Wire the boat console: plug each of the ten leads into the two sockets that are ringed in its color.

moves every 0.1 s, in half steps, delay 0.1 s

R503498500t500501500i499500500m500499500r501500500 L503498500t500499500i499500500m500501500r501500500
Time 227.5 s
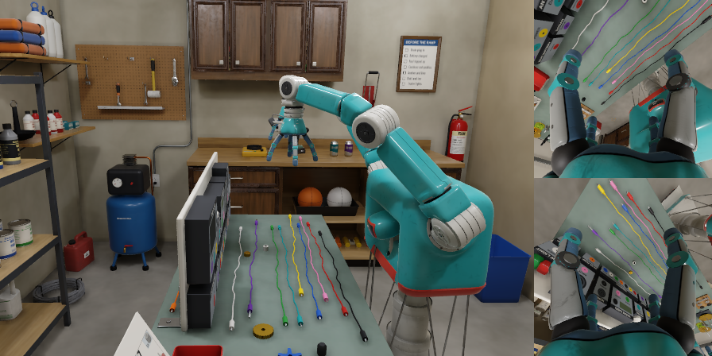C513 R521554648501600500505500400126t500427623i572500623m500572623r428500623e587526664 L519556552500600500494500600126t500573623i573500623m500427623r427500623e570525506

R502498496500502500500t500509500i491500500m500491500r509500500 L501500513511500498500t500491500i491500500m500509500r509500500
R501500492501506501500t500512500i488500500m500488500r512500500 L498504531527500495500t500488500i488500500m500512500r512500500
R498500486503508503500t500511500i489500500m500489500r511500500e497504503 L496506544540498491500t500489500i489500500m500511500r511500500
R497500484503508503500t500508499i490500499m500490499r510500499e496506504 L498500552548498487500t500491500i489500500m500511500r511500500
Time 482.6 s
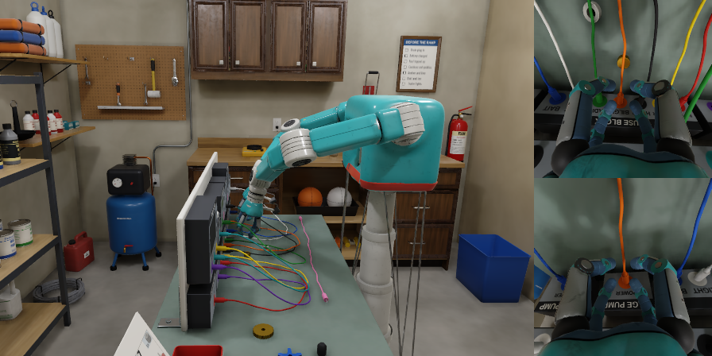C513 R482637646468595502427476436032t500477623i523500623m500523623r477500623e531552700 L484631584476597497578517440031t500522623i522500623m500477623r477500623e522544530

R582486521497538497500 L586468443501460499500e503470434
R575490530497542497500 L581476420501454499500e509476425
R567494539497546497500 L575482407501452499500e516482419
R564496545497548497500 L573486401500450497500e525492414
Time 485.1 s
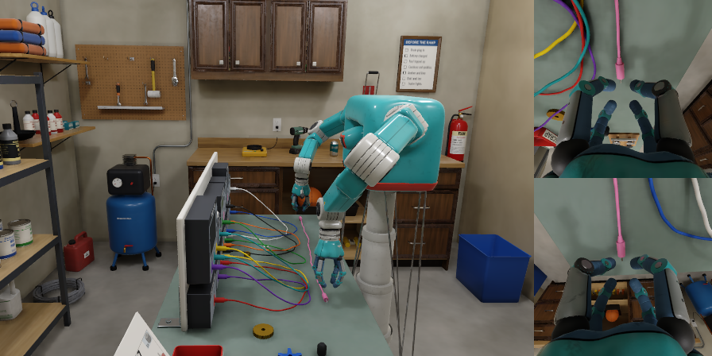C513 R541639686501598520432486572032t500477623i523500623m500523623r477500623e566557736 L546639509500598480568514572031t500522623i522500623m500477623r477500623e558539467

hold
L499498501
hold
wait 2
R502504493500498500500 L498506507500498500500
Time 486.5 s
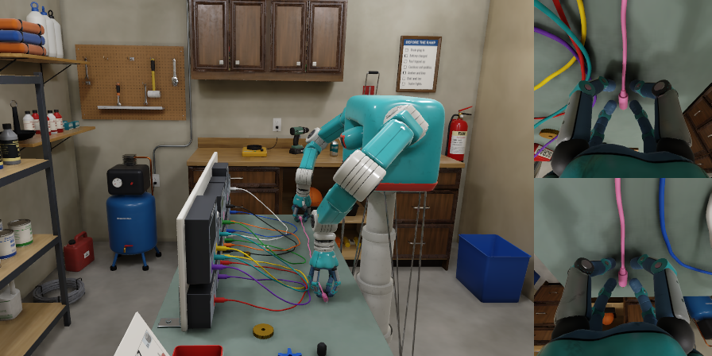C513 R542651679499598520428486568031t500478623i523500623m500523623r477500623e563566730 L544651516502598481565514575031t500522623i522500623m500477623r477500623e554550473

R501502501 L499502499
hold
Lt500502501
Rt500498501 Li501500501
hold
Ri500500501 Lt500503501
hold
Rt500502501i497500501m500496500r504500500 Lt500498501i497500501m500504500r503500500
Rt500503501i495500500m500495500r505500500 L499500499497498500500t500497500i496500500r504500500
R500500500t500504500i495500500r505500500 Lm500504500r504500500
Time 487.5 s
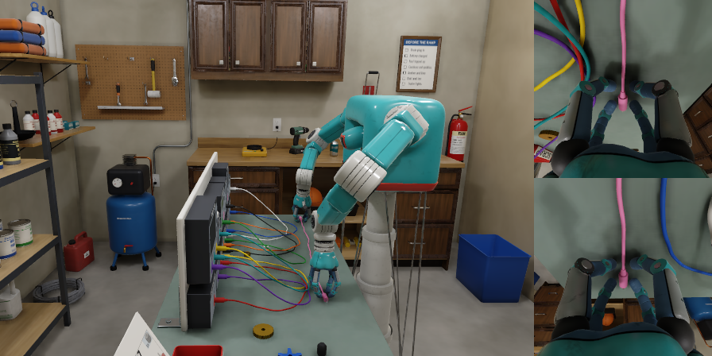C513 R542651679499598520428486568030t500479623i522500623m500522623r478500623e563566730 L545651516502598481565513575030t500521623i521500623m500478623r478500623e554551473

Rt500505500i494500500m500495500r505500500 Lt500495500i495500500m500505500r504500500
Rt500505500i495500500m500495500r505500500 L501500499i496500500m500505500r504500500
Ri495500500m500495500r505500500 Li496500500r504500500
R501500501t500504500i495500500m500495500r506500500 L501500499t500496500i496500500m500505500r505500500
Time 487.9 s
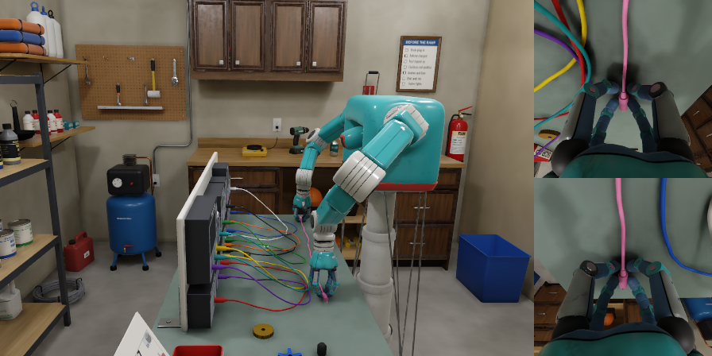C513 R542651679499598520428486568019t500485623i516500623m500517623r483500623e563566730 L544651516502598480564514575019t500516623i516500623m500483623r482500623e554551473

Rt500504501i495500500m500500499r500500499 Lt500496500i496500500m500500499r500500501
Rt500504500i495500500m500500499r500500499 L501502499i496500501m500500499r499500500
Rt500505500i499500499 Lt500496500i495500500
R500502500t500506496i490500494m500488495r513500495 Lt500501500i495500500
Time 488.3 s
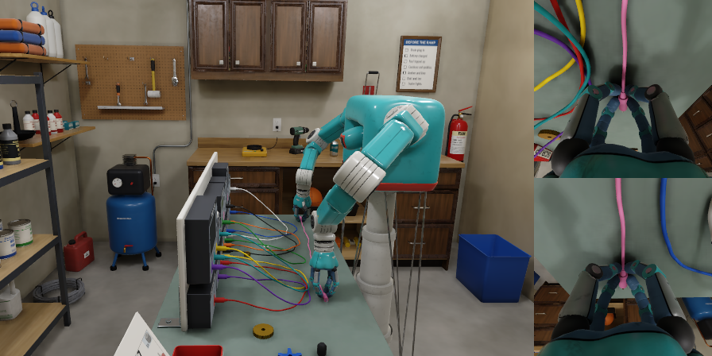C513 R542651679499598520428486568014t500489624i512500624m500516623r484500624e563566730 L545652516502598480564514575015t500512623i512500623m500484623r483500624e553551473

Rt500507495i488500493m500486494r515500494 L500502497500498500500t500495497i491500495m500509496r512500495
Rt500507495i487500493m500485494r515500494 Lt500488493i482500488m500519490r522500489
R499496499t500508496i486500493m500484493r516500493 L500496500t500483489i476500482m500525484r528500483
R499488496t500509495i485500492m500483492r517500491 L500486503500502500500m500524485
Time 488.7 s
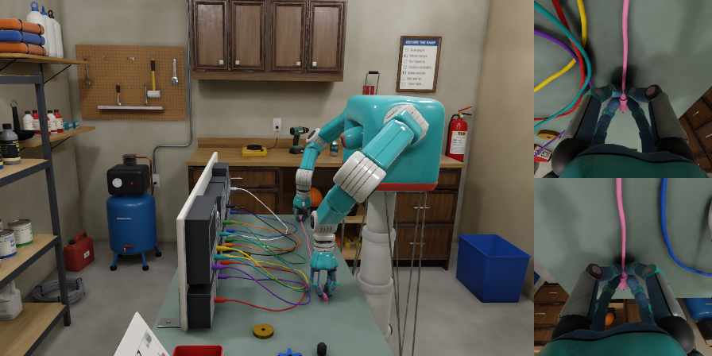C513 R542651679499598520428486568011t500490622i510500623m500515623r486500623e563567729 L544652516502598480564514576012t500511622i509500623m500486622r485500623e554551473

R498476491500498500500i484500491m500482491r518500490 L499468508500504500500t500487492i481500487m500520488r523500487
R501464489500496500500t500510494i483500490m500481489r520500489 L503452513500506500500t500490495i485500491m500517492r519500490
R509448486500490500500t500511493i482500489m500480488r521500488 L516432515499512501500e495464491
R521434487500484500500t500512493i481500488m500478487r522500487 L528416513500520500500m500517491e498452489
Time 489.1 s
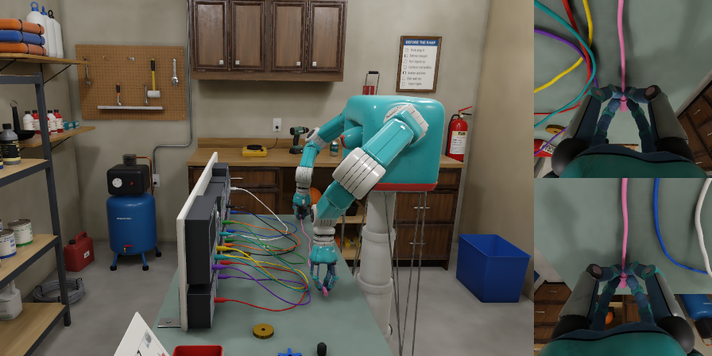C513 R542647677499598520427486567011t500491622i510500623m500515624r486500624e562565730 L544646518502598480566514574010t500509621i508500622m500486622r484500623e553548472

R527424492501476499500i480500487m500477486r523500486 L529402512499526493500r520500489e498440486
R530416492502470496500t500513492i479500486m500476485r524500485 L522390513501532486500e495428491
R517410495502466490500t500514491i478500485m500475484r525500484 L502386514501534480500t500488493i482500488m500519488r522500487
R504404499501466483500i477500484m500474483r526500483 L484384515502534475500t500486491i480500486m500521486r525500485
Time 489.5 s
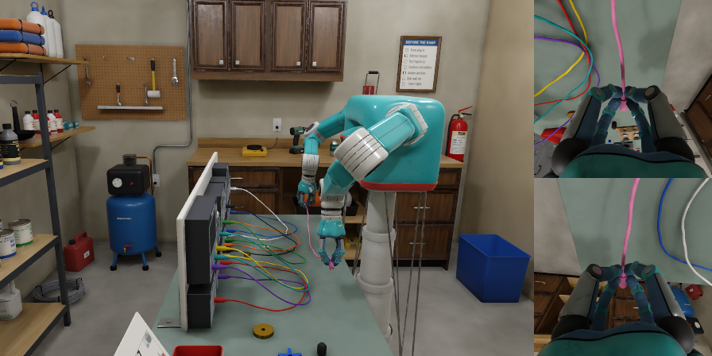C513 R547631675497598520416486553010t500491622i510500623m500515624r486500624e560558733 L549625521502598480579510560010t500510622i508500622m500486623r484500623e552535470

R487404501500466476500t500515490i476500483m500473482r527500482e466428504 L471384518502534472500t500485490i478500484m500523484r527500483
R474402501500466473500 L465386523503534476500
R472400501497466476500 L465402536502534487500
R473400500496466480500 L471420555501534499500
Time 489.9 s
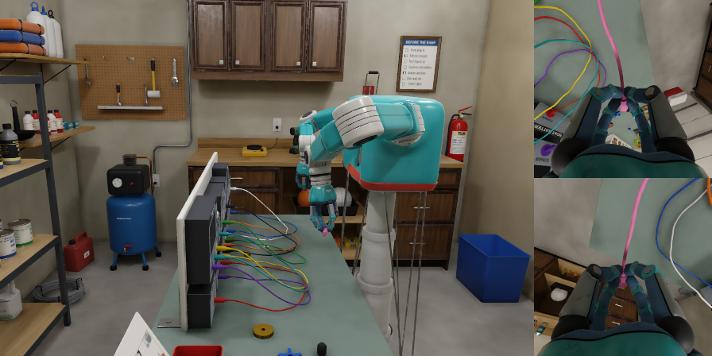C513 R545610675506598521404500529010t500492622i509500622m500515624r486500624e554543734 L544600525515597480593493537009t500509622i508500622m500487622r484500623e550517472

R471410491495466488500 L477446579501534507500t500488493i481500488m500520488r523500487
R467424478494466500500 L480468601502534514500t500490494i485500490m500517490r520500489e426490582
R464444457492466509500 L479482612506534522500e426494598
R461460438493464517500 L479488618508534525500
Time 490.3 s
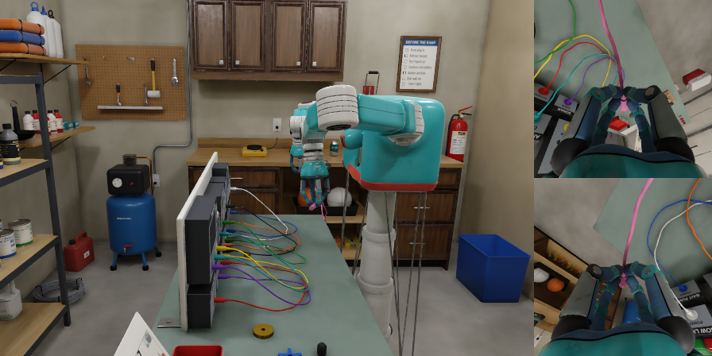C513 R538591673509598520400508502010t500492622i509500622m500515624r486500624e550531733 L537587541505597478599497512009t500509622i508500622m500487622r484500623e538512485

R459474427494464524500 L479490618509532522500
R454484421493466525500 L477488619509532519500
R447498432493466522500 L476488618506534513500
R444514448495464518500 L473492615504534507500
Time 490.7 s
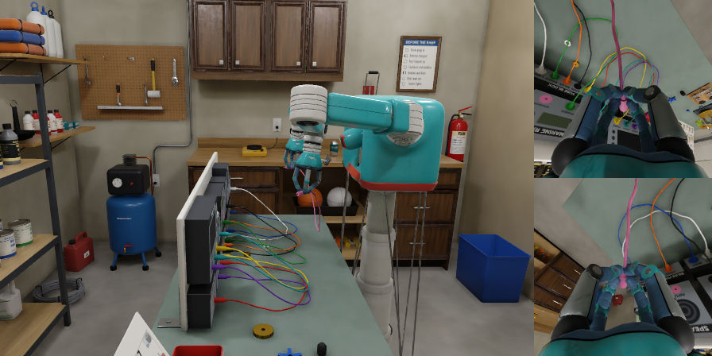C513 R528585658489598514403492475010t500492622i509500622m500515624r486500624e539531722 L531585568484598485598514487009t500509622i508500622m500487622r484500623e525512508

R438534469497466511500 L464504598501534504500
R433552485500466506500 L453520577500534503500
R430560493500466503500 L436542546500534500500t500488493i482500488m500519488r522500487e495522531
R426560498501466501500e498518491 L422560521500534500500t500486492i480500486m500521487r525500485
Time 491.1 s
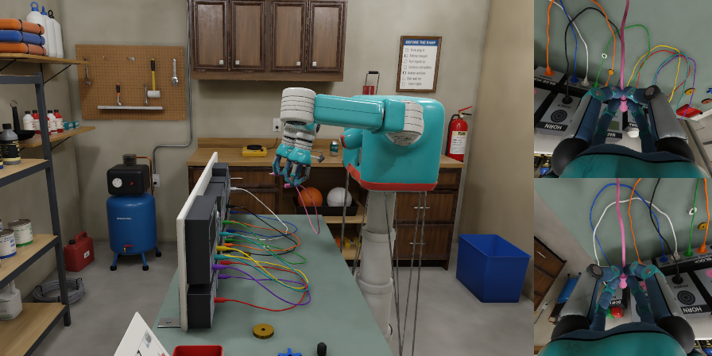C513 R514592649477597506414483451010t500492622i509500622m500515624r486500624e536535717 L522587589477597491591517462009t500509622i508500622m500487622r484500623e520515526

R426552501501470501500 L415566506501532501500t500485490i478500484m500523484r527500483
R426542498501476501500 L409566500501530501500
R428532500500482500500 L408554496500524503500
R431524500500488500500 L409542497500520503500t500485491m500523485
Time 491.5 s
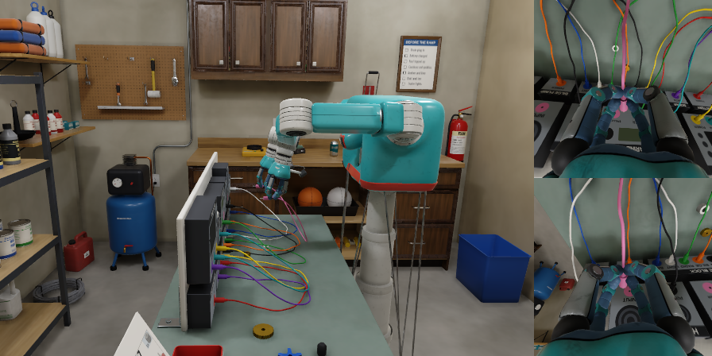C513 R497605649475597502428483433010t500492622i509500622m500515624r486500624e534539714 L503601592476597496579517441009t500509622i508500622m500487622r484500623e520523527

R441524499500492500500 L421536498500514500500
R453528499499494501500 L432534496500508500500
R467532499500496503500 L451534498t500488492i482500487m500520487r523500486
R479530500501498501500 L467534499500502503500t500490494i485500490m500517490r520500489
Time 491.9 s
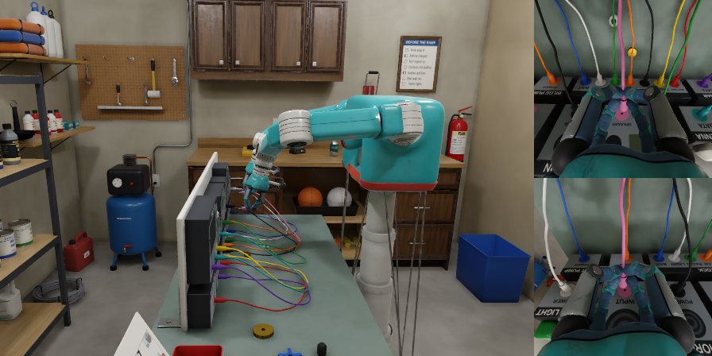C513 R483611648475597499433482428010t500492622i509500622m500515624r486500624e532543709 L485611591476597499572517433009t500509622i508500622m500487622r484500623e520531529

R489520499 L484524500
R496510498 L493514498500502500500
R500504500 L497504500
R501500501
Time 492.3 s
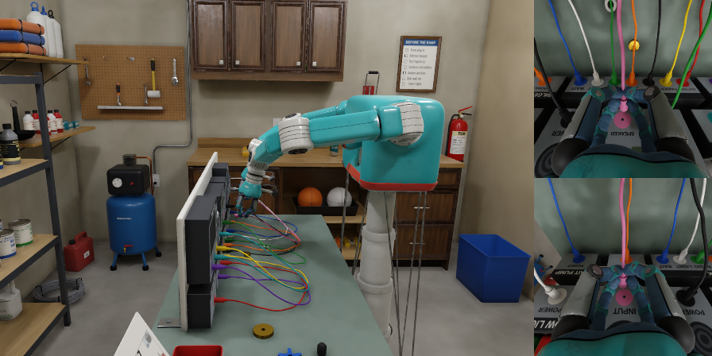C513 R479617648475597500433482427010t500492622i509500622m500515624r486500624e531546706 L480617591475597499571517432009t500509622i508500622m500487622r484500623e521536532

hold
L503498500
hold
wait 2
R499496499 L497494500
